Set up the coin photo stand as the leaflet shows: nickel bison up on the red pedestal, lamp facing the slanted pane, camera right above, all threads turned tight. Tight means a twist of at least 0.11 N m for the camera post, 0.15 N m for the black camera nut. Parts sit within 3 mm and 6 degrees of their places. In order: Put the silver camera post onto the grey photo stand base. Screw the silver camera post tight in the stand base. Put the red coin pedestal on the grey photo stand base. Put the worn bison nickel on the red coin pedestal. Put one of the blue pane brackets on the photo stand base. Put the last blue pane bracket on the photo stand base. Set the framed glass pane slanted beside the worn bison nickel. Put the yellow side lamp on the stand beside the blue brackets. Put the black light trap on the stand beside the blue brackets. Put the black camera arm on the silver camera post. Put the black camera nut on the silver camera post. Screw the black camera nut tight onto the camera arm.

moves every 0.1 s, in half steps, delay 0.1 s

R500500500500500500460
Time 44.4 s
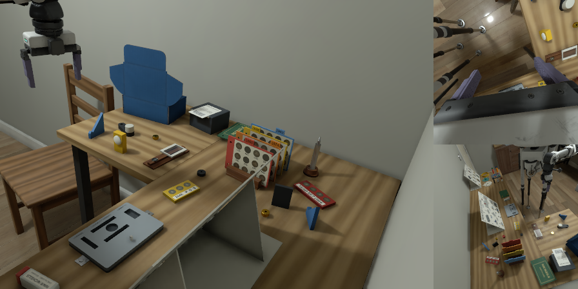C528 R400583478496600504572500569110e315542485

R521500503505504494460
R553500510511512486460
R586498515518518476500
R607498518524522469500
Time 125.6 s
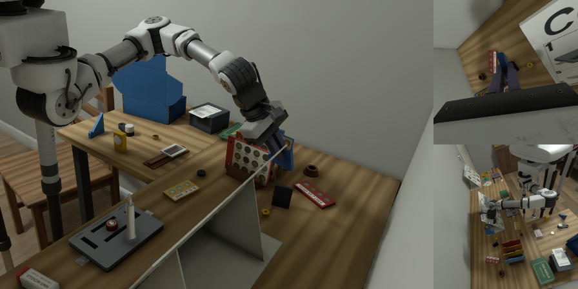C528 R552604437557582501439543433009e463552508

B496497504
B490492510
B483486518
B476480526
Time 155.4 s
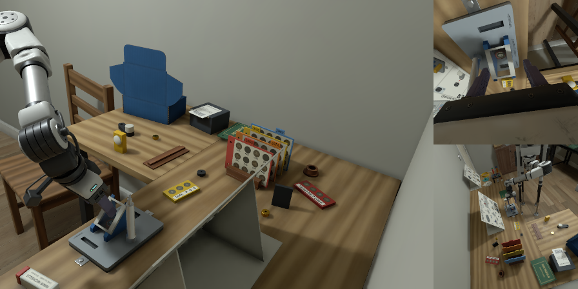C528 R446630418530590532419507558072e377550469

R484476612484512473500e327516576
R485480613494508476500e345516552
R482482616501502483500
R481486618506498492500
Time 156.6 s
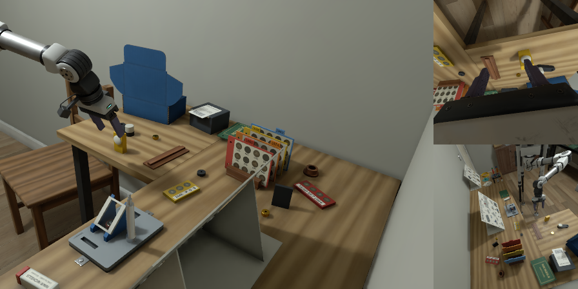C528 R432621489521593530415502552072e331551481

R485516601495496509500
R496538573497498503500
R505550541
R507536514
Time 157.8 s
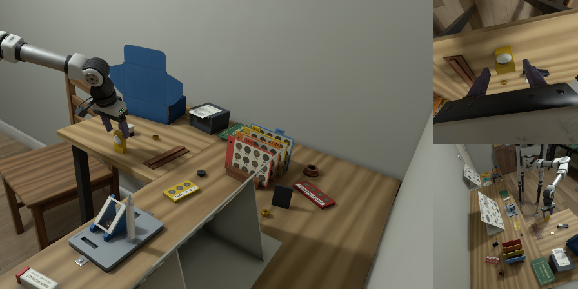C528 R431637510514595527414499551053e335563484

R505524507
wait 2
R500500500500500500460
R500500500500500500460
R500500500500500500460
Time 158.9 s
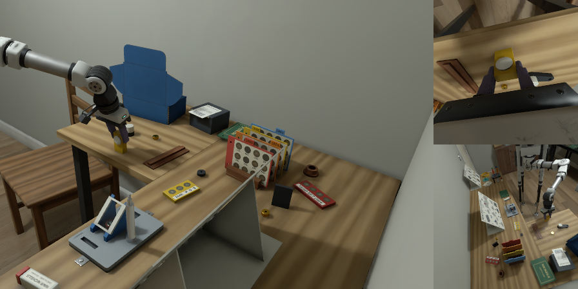C528 R432640511514595527414499551040e336564484

R500472500
R500458500
R500456500
R498470499
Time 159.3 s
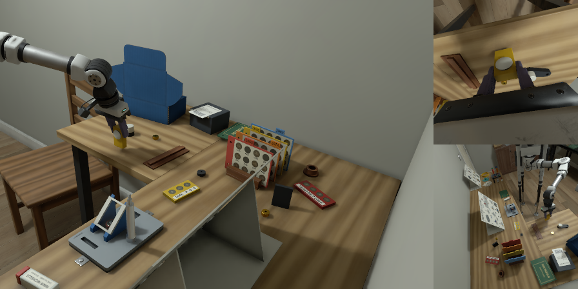C528 R432634511515595527414499551040e336562483

hold
hold
hold
R507480482
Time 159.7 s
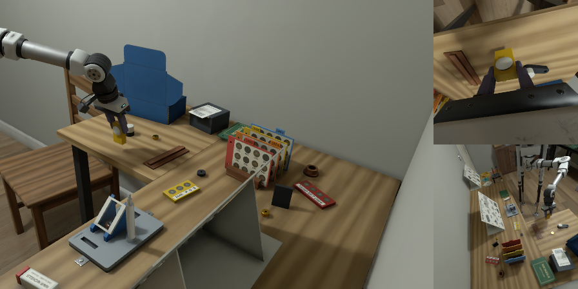C528 R432632511515595527414499551040e335560483

R515462460501500498500
R528462430506502490500
R538476406511506481500
R545486391513508472500
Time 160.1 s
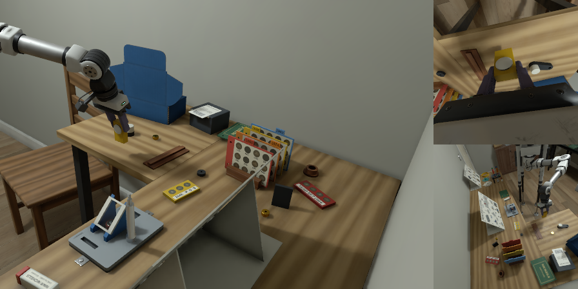C528 R436626500519593530414501552040e336556482

R548490388512510468500e499506502
R547492385505510470500
R546494384497510479500
R542496383492508494500
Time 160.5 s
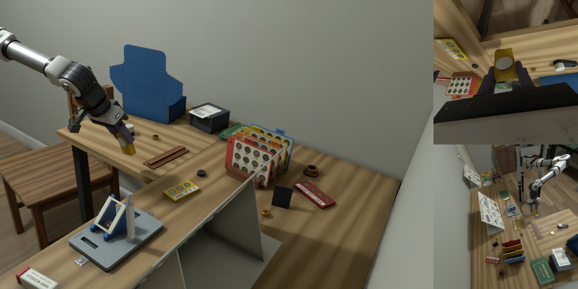C528 R446623477540585534420515558040e337556482

R537500382488504508500
R533500384489498522500
R532502385491496532500
R531506387496494533500
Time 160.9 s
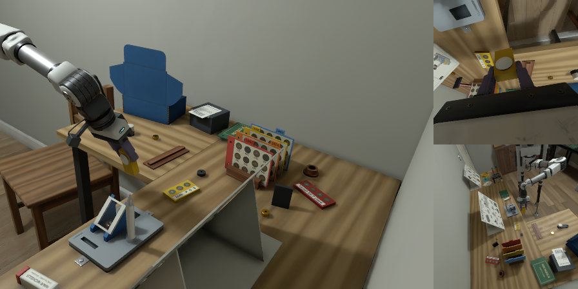C528 R454623453533590527419513557040e353555480

R531512392498494530500
R527522410500498518500
R521534432
R513544463
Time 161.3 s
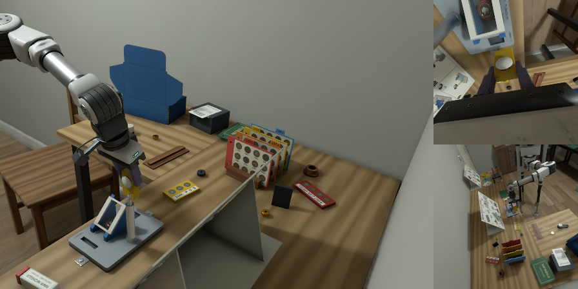C528 R460627432516595527417499555040e378553470

R506544487
R501528498
hold
hold
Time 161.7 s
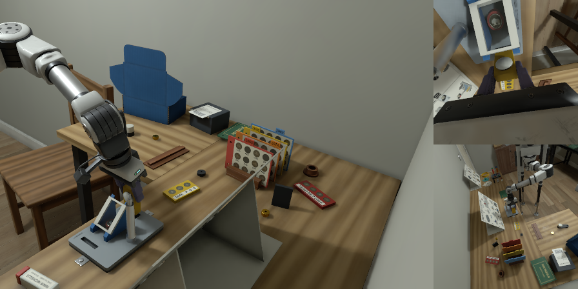C528 R461634429516595527417499555040e383557468

hold
R497504503487500494500e473520522
R498506506475500489500
R498508506478500492500
R502508501
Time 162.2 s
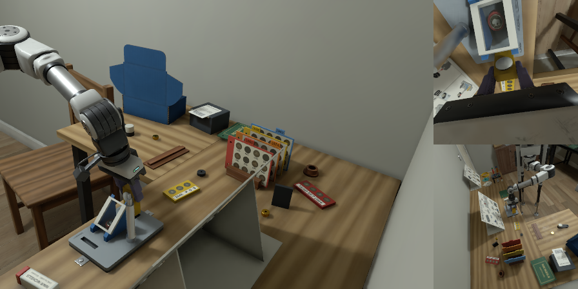C528 R461635430521596516417509555040e377562473

R503508500501500498500
R502506504505498497500
R499504502510498495500
R495504496512500492500
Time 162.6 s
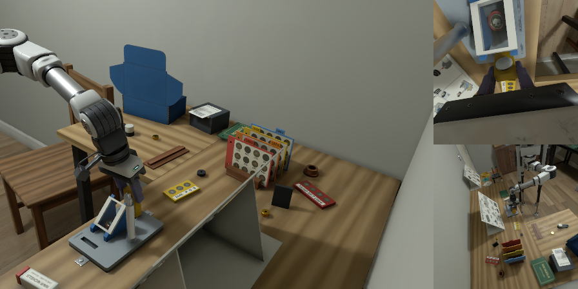C528 R461637430522596516417510554040e377562473

R493504499
R492502504506500500500
R497504500508500509500
R505508497513500519500
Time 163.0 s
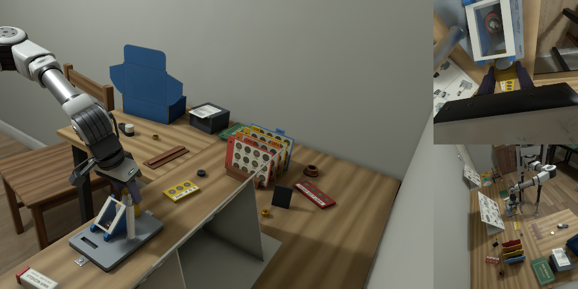C528 R460637430525594522417509555040e378561471

R505510497510500516500
R501510498
hold
R500502500
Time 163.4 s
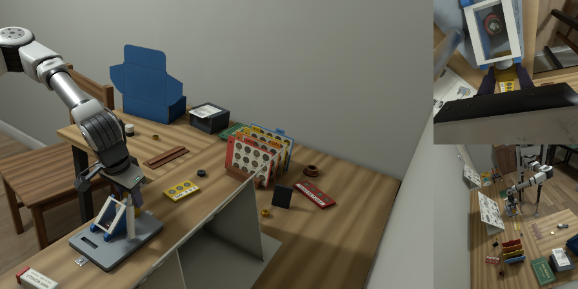C528 R461639429517595527417499555040e383560468

hold
hold
R500502500500500500512
hold
hold
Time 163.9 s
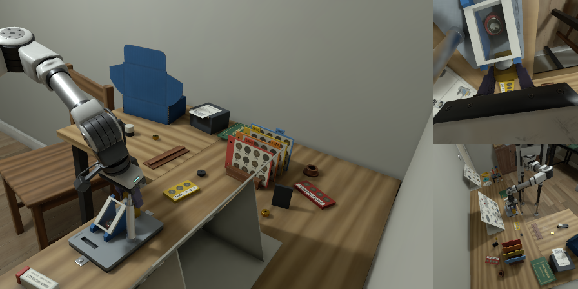C528 R461639429517595527417499555040e383560468

hold
hold
hold
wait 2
R495472490
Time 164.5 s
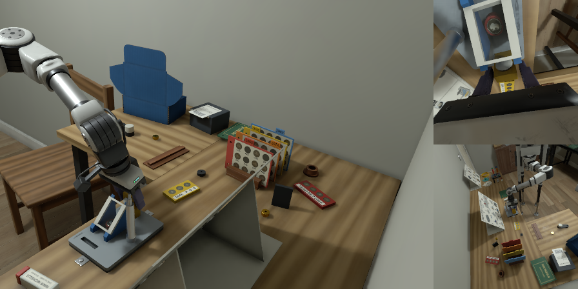C528 R461639429517595527417499555052e383560468

R490442484498496499531
R494428479493480489500
R504430480487464478500
R511434481481452470500
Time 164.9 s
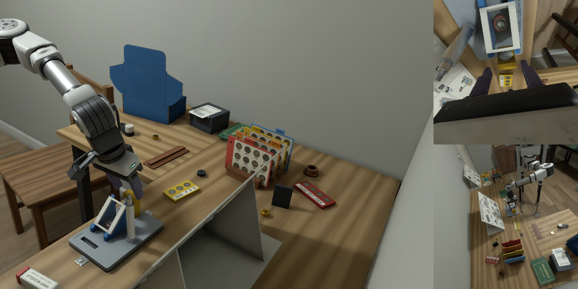C528 R460628426520594526412506547067e382555468

R516434482476446466500
R517436480473444467500
R518436481470444467500
R520438483469444468500
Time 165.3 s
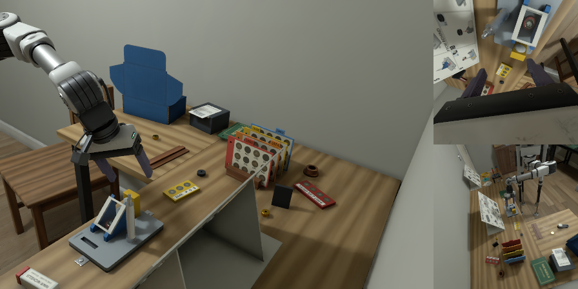C528 R463614421533592520406533508083e377552470

R521438481465446470500
R521436481464446472500e492506506
R521436481461446472500e495510506
R521436481460448474500
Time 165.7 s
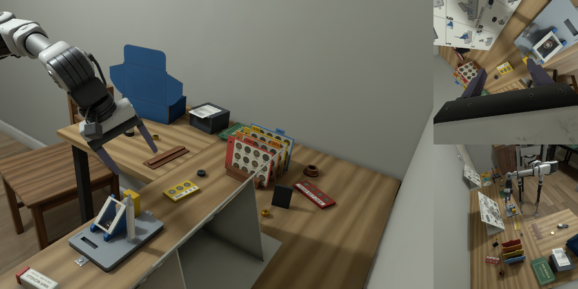C528 R468599417548587513424549456083e375553472

R518442481461454475500
R512464489475470484500
R505486497
hold
